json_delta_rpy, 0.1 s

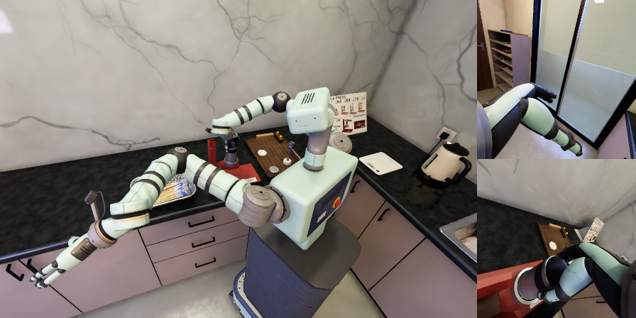R 482 -29 224, 0 0 -100, 19 -98 0, 51, tips 13 6 105, 19 70 106, 3 70 106. L 244 709 396, 67 47 -57, 58 -82 0, 81, tips 13 10 103, 18 -89 104, 3 -90 105. Base. Camera -205 583 918, 55 -53 -64, -67 -74 5

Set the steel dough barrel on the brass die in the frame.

{"right": {"position": {"x": -0.3, "y": -0.3, "z": 0.8}, "rotation": {"roll": -0.1, "pitch": 0.0, "yaw": -11.4}, "grip": 0.45, "middle": {"middle_x": -0.1, "middle_y": -1.7, "middle_z": -1.1}}}
